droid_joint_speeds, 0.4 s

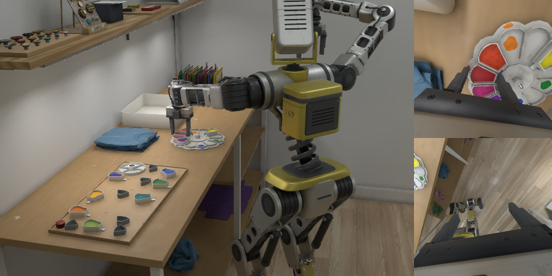R joints -7 127 31 106 -48 97 -149, 341 -317 1154, 0 0 -100, 0 -100 0, 110. L joints 78 14 -86 37 82 -81 -23, 606 175 811, 0 0 -100, -73 -68 0, 63. Torso joints 374. Base. Camera -1305 1032 1588, 83 -43 -36, -47 -88 -2

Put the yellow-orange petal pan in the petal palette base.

[0.00, 0.00, 0.00, 0.01, 0.00, 0.00, 0.00, 0.00, 0.20, 0.11, -0.06, 0.23, 0.12, -0.15, 0.12, 0.43, 0.002, 0.000, 0.000, 0.000]
